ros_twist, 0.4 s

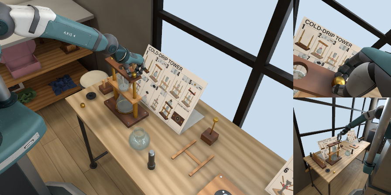R 249 599 311, -13 8 -99, 51 86 0, 15, tips 13 28 124, 22 57 126, 5 60 125. Base. Camera 780 -75 993, -41 59 -70, 82 57 0

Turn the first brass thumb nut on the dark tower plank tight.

twist: {linear: {x: 0.004, y: -0.003, z: -0.002}, angular: {x: 0.25, y: 0.32, z: -0.49}}
gripper: {position: 0.000}
thumb: {thumb_x: 0.004, thumb_y: 0.000, thumb_z: 0.000}
index: {index_x: 0.000, index_y: 0.000, index_z: 0.000}
middle: {middle_x: 0.001, middle_y: -0.002, middle_z: -0.001}
cmd_vel: {linear: {x: 0.000, y: 0.000}, angular: {z: 0.000}}
